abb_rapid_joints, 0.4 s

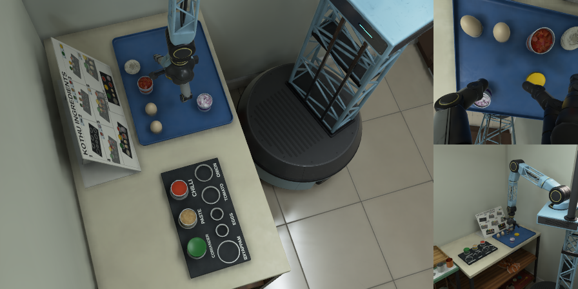R joints 19 64 0 113 6 1 76, 576 -180 94, 3 -1 -100, -20 -98 1, 71, tips 0 -49 176, 30 125 157, 0 46 178, -30 124 157. Torso joints 826. Camera 1029 518 1702, -25 -26 -93, -81 59 6
MoveAbsJ [19.0,63.7,-0.2,113.0,6.1,1.2,76.4], vmax, fine, tool0;
g_MoveTo 71.1;
Set_thumb [0.0,-48.7,176.3];
Set_index [30.3,124.5,157.0];
Set_middle [0.0,45.7,178.5];
Set_ring [-30.3,124.4,157.0];
Set_torso [825.8];

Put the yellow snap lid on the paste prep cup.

MoveAbsJ [28.7,64.6,0.1,113.4,5.7,-0.1,74.3], vmax, fine, tool0;
g_MoveTo 71.4;
Set_thumb [0.0,-48.6,176.3];
Set_index [30.3,124.6,156.9];
Set_middle [0.0,46.0,178.5];
Set_ring [-30.3,124.5,156.9];
